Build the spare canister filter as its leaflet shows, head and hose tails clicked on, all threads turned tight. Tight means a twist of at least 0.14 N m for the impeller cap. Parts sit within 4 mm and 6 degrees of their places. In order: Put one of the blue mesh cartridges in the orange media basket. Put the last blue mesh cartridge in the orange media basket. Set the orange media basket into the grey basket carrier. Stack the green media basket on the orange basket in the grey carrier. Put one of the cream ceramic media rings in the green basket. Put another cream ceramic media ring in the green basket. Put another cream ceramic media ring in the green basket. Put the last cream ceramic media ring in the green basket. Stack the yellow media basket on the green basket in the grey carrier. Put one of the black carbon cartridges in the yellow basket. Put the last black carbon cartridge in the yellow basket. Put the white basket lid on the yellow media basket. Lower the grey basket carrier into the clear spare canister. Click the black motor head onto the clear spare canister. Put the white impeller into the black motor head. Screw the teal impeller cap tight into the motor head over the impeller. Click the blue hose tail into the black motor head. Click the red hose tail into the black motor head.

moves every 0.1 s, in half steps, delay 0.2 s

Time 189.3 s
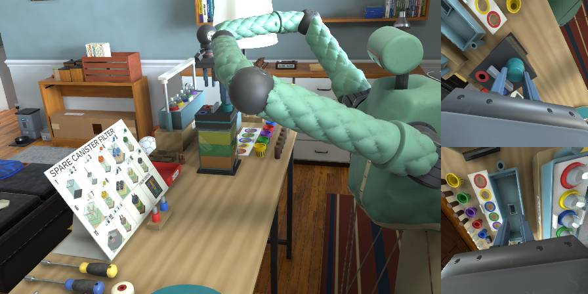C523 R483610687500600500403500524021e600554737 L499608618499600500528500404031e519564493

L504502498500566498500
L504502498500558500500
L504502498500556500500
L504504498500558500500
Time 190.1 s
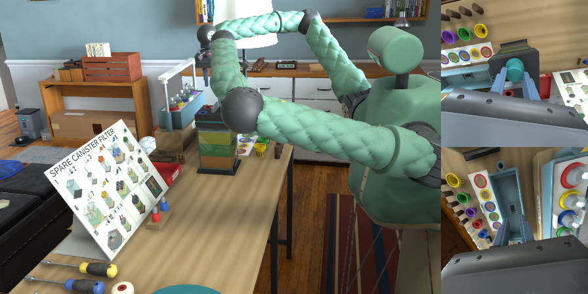C523 R483610687500600500403500524021e600554737 L499608618500600500437500422032e514577494

hold
hold
L504504498500504500514
hold
hold
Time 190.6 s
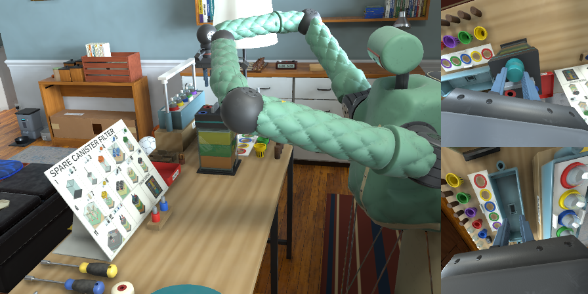C523 R483610687500600500403500524021e600554737 L499608618500600500435500424031e514577494

hold
L502494498
L502478498
L499464492
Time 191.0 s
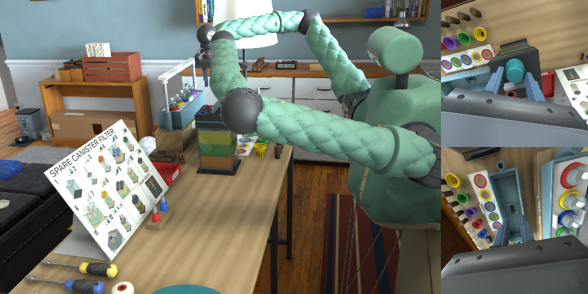C523 R483610687500600500403500524021e600554737 L499609618500600500433500425045e514578495

L492460479500496500500
L479470462500492500500e512474481
L463490440500490500500e520462458
L451504421500486500500e515480445
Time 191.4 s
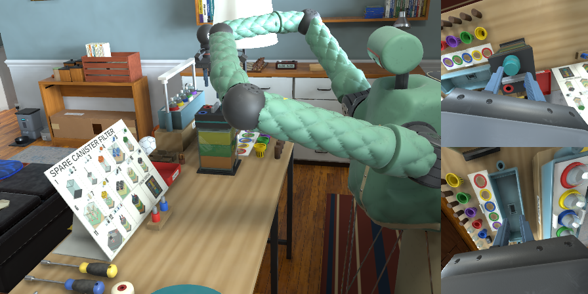C523 R483610688500600500403500524021e600554737 L498601616501600500435500424045e515575494

L448518417502484500500e503512444
L444528414500484500500e499526444
L442536414500484500500e499530446
L446540417500486502500
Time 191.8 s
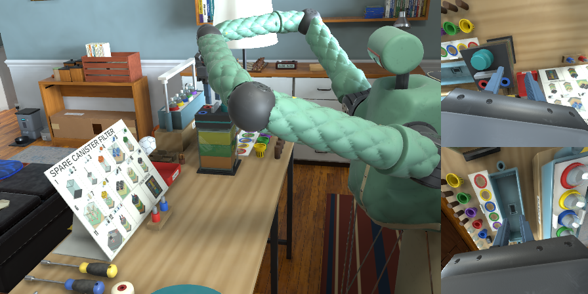C523 R483610687500600500403500524021e600554737 L487603599501600501443501418045e518571480

L450542417500486502500
L448544417500486500500
L447546419500486500500
L447550421500486500500e504532460
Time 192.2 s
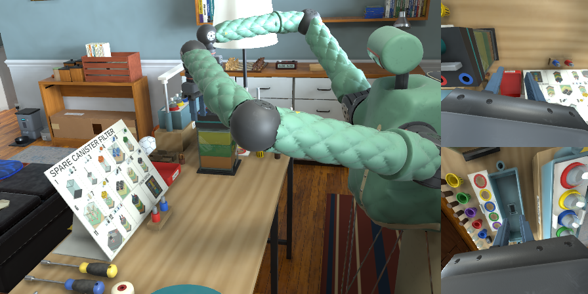C523 R483610687500600500403500524021e600554737 L474612581500600500453500412045e519577466

L449552421500486500500e506530462
L449554421500486502500
L451554423498488502500
L453558423500488500500
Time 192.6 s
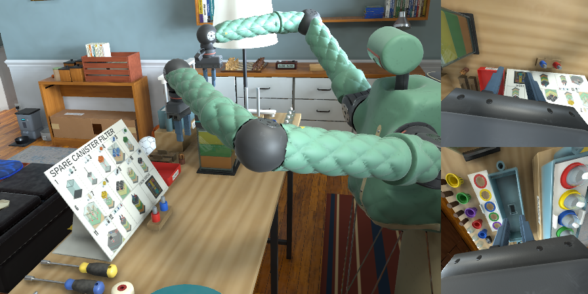C523 R483610687500600500403500524021e600554737 L462623564501600501462501407045e521584454

L454560429500490500500
L454564429500490500500
L460564438500492502500e500532484
L467562445500494502500
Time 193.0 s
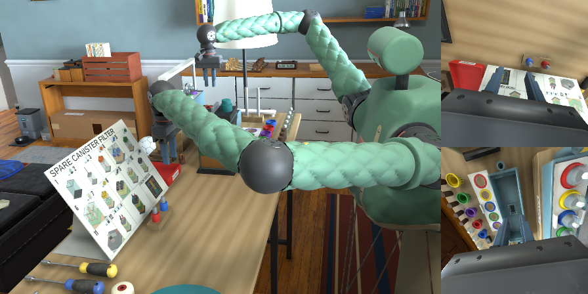C523 R483610687500600500403500524021e600554737 L451636548501600500470500405045e523592445

L479554462
L488546475
L493532487
L498518496
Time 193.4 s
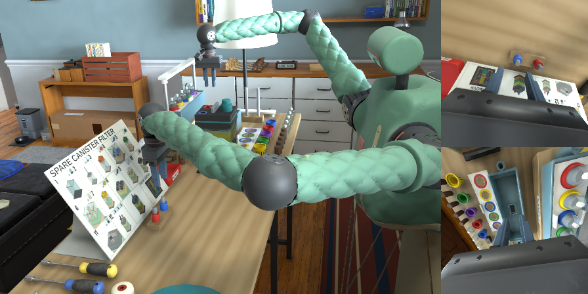C523 R483610687500600500403500524021e601554737 L444649538500600500474500404045e525599439

L502508498
L504502498
hold
hold
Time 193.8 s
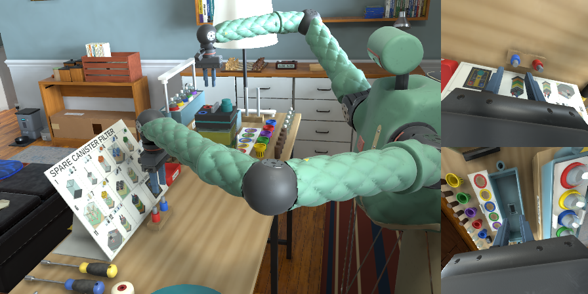C523 R483610687500600500403500524021e601554737 L444652537500600500474500404045e524601438

hold
hold
L500502498
hold
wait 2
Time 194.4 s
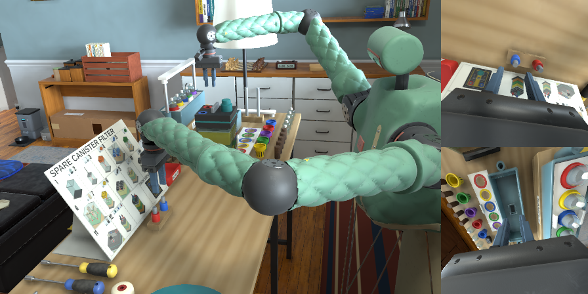C523 R483610687500600500403500524021e600554737 L443652537500600500474500404045e524601438

hold
hold
L502500498
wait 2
L508512497500500500481
L513524495
L511536495
L504538496
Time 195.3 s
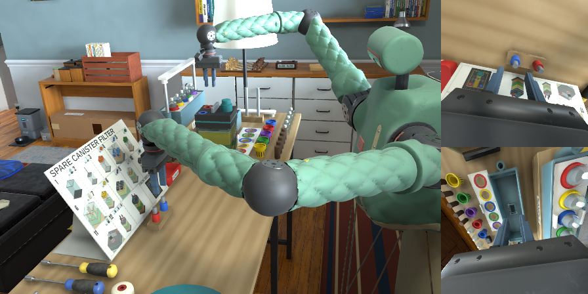C523 R483610687500600500403500524021e600554737 L444654537500600500474500404041e525602438

L502536498
L504530498
L504522498
L502512498
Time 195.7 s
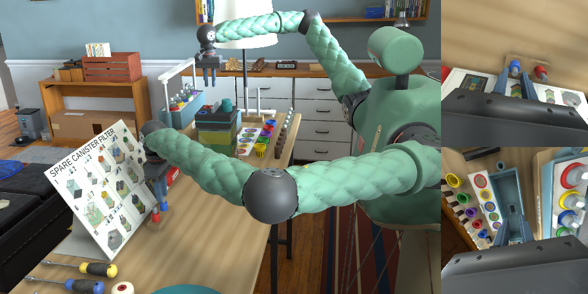C523 R483610687500600500403500524021e600554737 L445662536500600500474500404026e524606437

L502506498
hold
hold
hold
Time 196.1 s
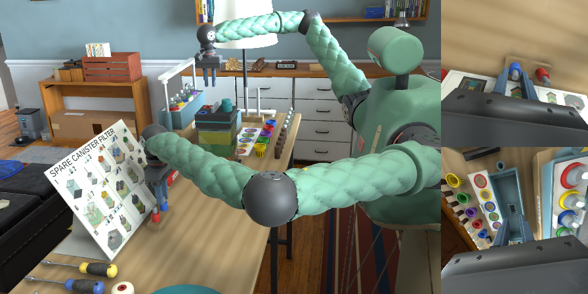C523 R483610687500600500403500524021e601554737 L445664536500600500474500404026e524607437

hold
L502500498500500500474
hold
hold
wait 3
